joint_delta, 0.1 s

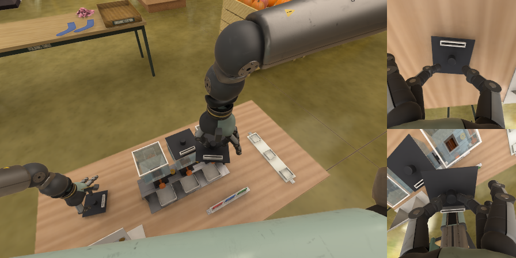R joints 122 29 -108 132 -70 20 -69, 379 -101 434, -1 0 -100, -17 -99 0, 16, tips 0 -18 145, 23 77 145, 0 16 146, -23 78 145. L joints 71 69 -123 96 -40 -12 120, 365 450 70, 1 0 -100, -100 -10 -1, 41, tips 0 30 145, 23 -103 129, 0 -29 147, -23 -103 129. Torso joints 886. Base. Camera 127 -7 864, 59 -7 -80, -12 -99 0

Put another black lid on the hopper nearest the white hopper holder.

R506507457402491511238485t500513495i500501500m500481492r500500500 L498498500497502501500501t500500500i500501501m500500500r500501500 T501 B500500500
